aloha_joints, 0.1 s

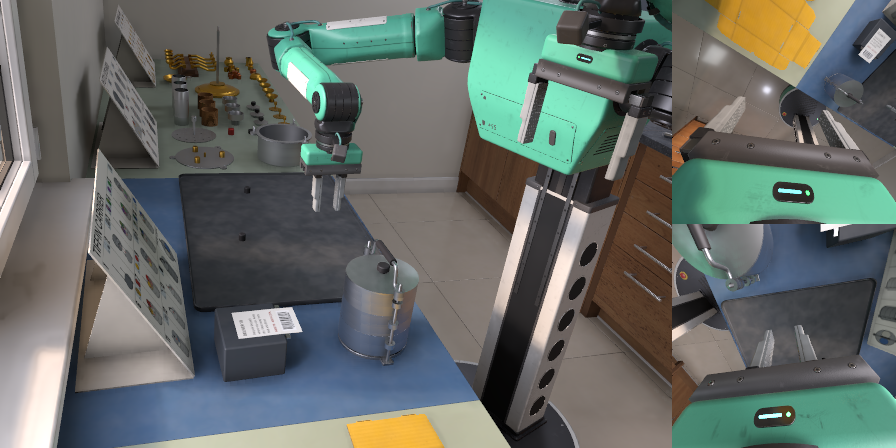R joints 73 45 -86 118 -104 88 3, 483 -166 985, -1 1 -100, 94 -33 -1, 32. L joints 111 59 -87 104 -73 107 -132, 532 332 1286, 0 -1 -100, 0 -100 1, 110. Torso joints 736. Base. Camera 1168 691 1504, -57 -68 -46, -80 60 10
[1.946, 1.026, -1.520, 1.819, -1.279, 1.871, -2.299, 1.00, 1.277, 0.779, -1.509, 2.062, -1.816, 1.537, 0.046, 0.29, 0.736, 0.000, 0.000, 0.000]

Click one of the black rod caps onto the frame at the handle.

[1.946, 1.026, -1.520, 1.818, -1.279, 1.872, -2.299, 1.00, 1.258, 0.901, -1.520, 2.058, -1.826, 1.491, -0.072, 0.29, 0.736, 0.000, 0.000, 0.000]
